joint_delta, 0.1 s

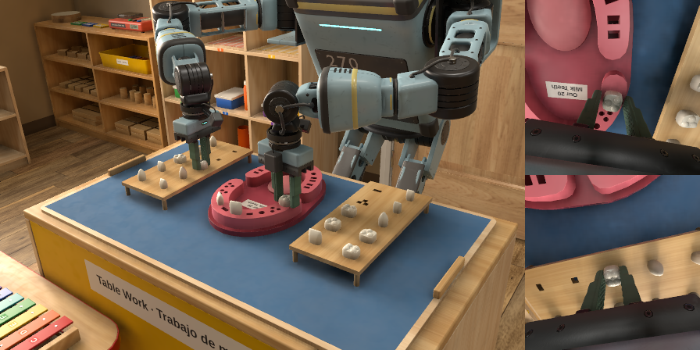R joints 121 41 -105 100 -92 76 -30, 518 -206 62, 0 0 -100, 100 0 0, 23. L joints 110 20 -89 83 81 -87 56, 555 77 63, 0 1 -100, 12 99 1, 35. Torso joints 362. Base. Camera 1343 658 586, -70 -57 -43, -62 79 -5

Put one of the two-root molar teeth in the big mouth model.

R518505510508515519500491 L524503499509521490505500
